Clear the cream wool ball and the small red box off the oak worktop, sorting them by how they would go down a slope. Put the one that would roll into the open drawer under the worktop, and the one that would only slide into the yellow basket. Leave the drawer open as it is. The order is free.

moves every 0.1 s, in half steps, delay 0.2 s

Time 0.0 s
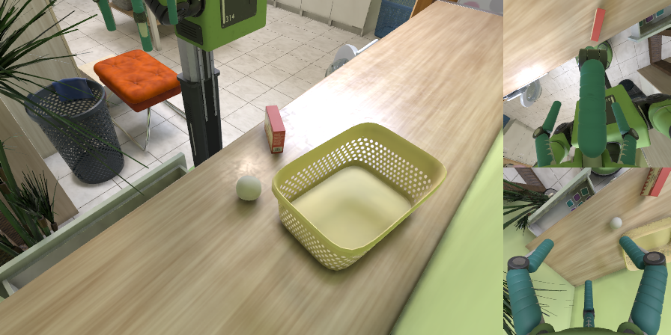C547 R457557370500600500568500574102e483515434 L523550445500600500432500427102e542509510

hold
R506506503503488501500
R515514508504470500500
R529528516509444500500
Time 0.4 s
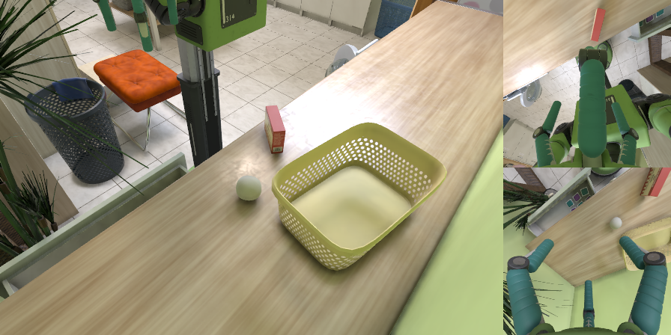C547 R458557370500600500568500574102e483515434 L524550445500600500432500427102e542509510

R541538522514422497500e506496515
R548546527519406497500e504496516
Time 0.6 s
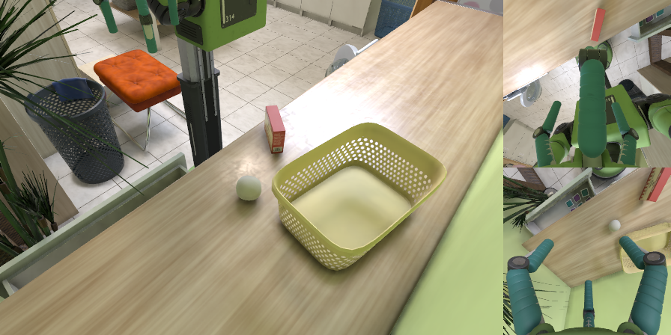C547 R459558371500600502561499579102e483515434 L523550445500600500432500427102e542509510

R551550528520400494500e500494513
R553552528520398492500e501496511
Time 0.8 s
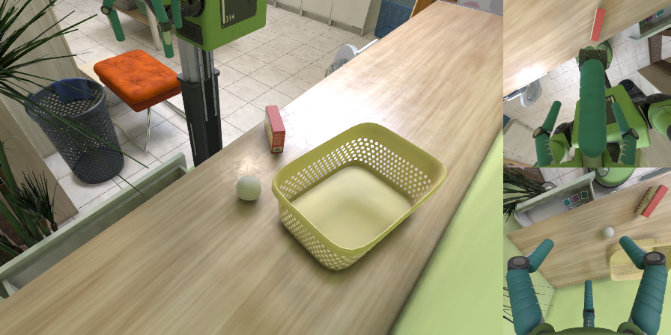C547 R462561373500600505543495590102e484515435 L523550445500600500432500427102e542509510

R553552528519398488500e500496509
R553552528519396485500e497496506
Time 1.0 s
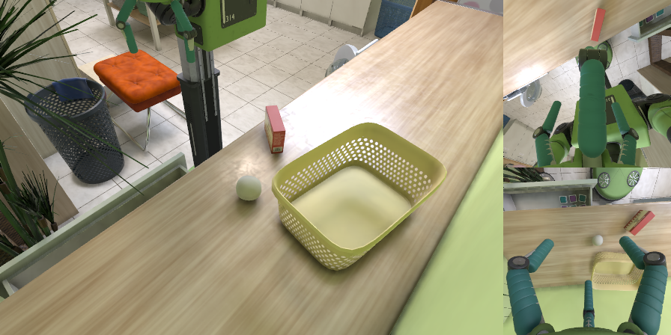C547 R466565375499599511516490598102e484514436 L523550445500600500432500427102e542509510

R554552530520396483500e494496501
R552550529521398480500e491496496
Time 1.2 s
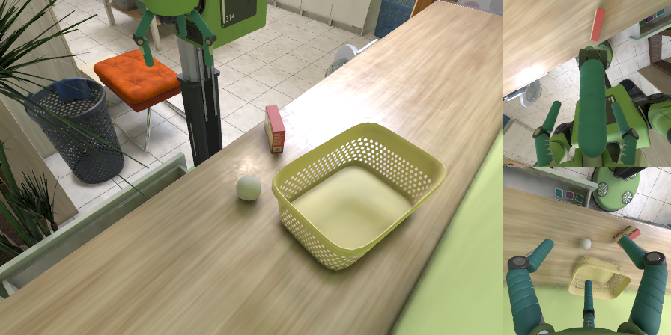C547 R470569377498599516488484598102e484514437 L523550445500600500432500427102e542509510

R552550529522398477500e491498491
R552550529521400475500e503506489
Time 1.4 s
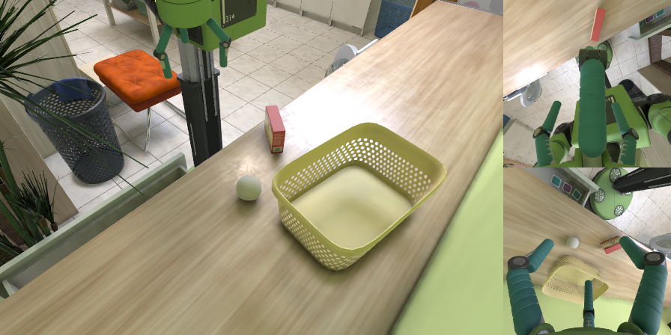C547 R475573380497598521460480589102e484514437 L523550445500600500432500427102e542509510

R553552528522400473500e513514486
R553552528523402470500e525522487
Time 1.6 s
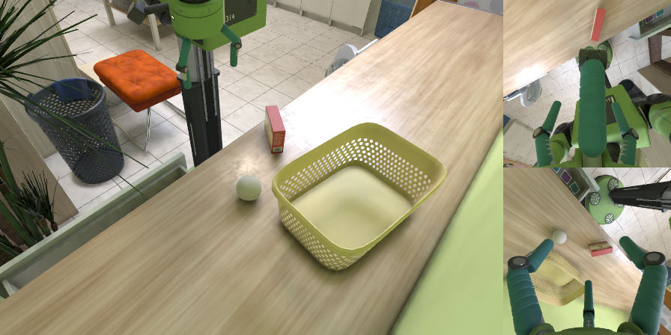C547 R479577382497597526435478573102e483513437 L523550445500600500432500427102e542509510

R554552530524402467500e528528485
R553550528524402465500e527528483
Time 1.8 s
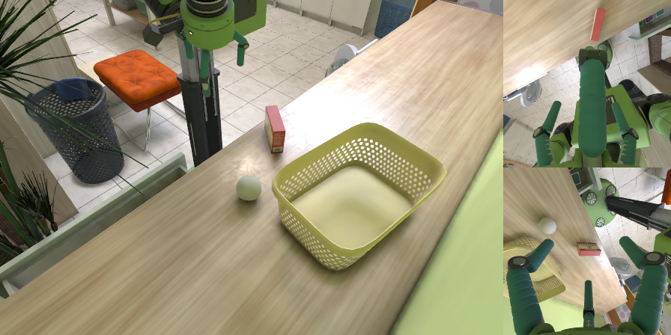C547 R483581384496595531417480551102e484514436 L523550445500600500432500427102e542509510

R553550528523402463500e526528484
R553550528523404458500e529530482
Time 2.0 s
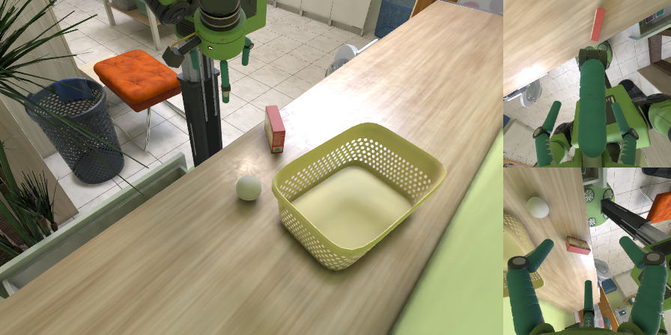C547 R487586387495593536405485526102e486516435 L523550445500600500432500427102e542509510

R553552528524406456500e530534484
R553552528523408454500e535538484
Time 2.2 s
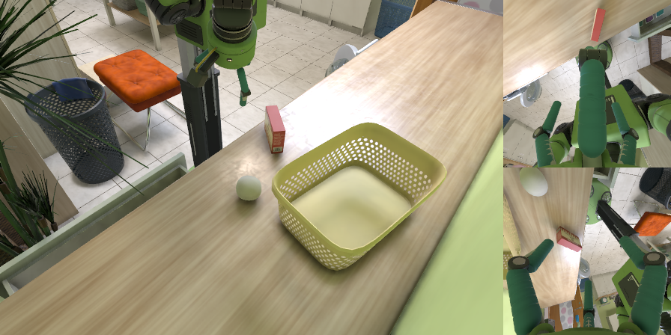C547 R491590389494591540400495498102e488518433 L524550445500600500432500427102e542509510

R553552528525408453497e529538482
R553550528526410450500e529540482
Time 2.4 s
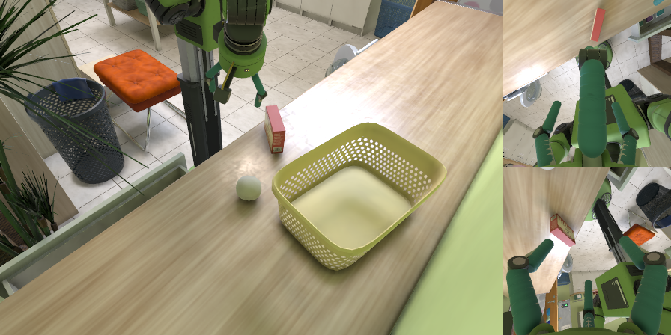C547 R495594391494589545404507473102e491521432 L523550445500600500432500427102e542509510

R552550529525412449500e528542481
R552550529526414446500e532546483
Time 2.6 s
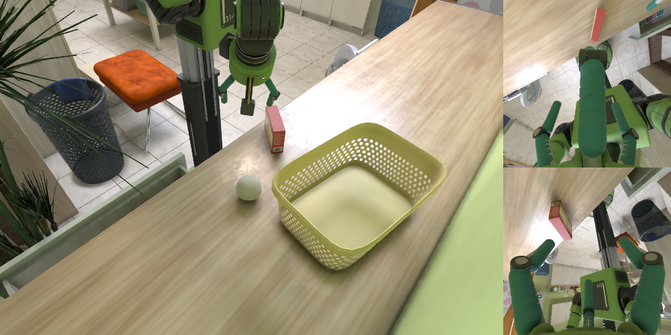C547 R500598393493587550416522451099e493524431 L523550445500600500432500427102e542509510

R552552529527414443500e529548482
R553552528527416440500e527550483
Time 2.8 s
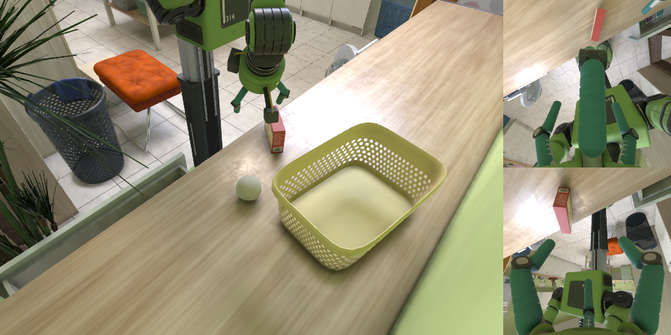C547 R504602396493584554434536434099e495527429 L523550445500600500432500427102e542509510

R553552528527416439500e526552482
R553550528527420436500e522552482
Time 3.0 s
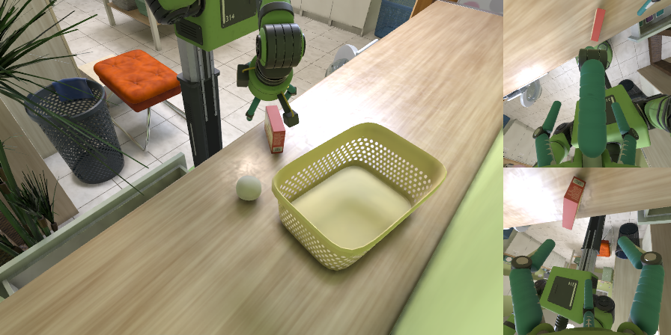C547 R508606398492581558457550425099e498531428 L523550445500600500432500427102e542509510

R553550528526420434500e525556483
R551548528526426434500e524558485
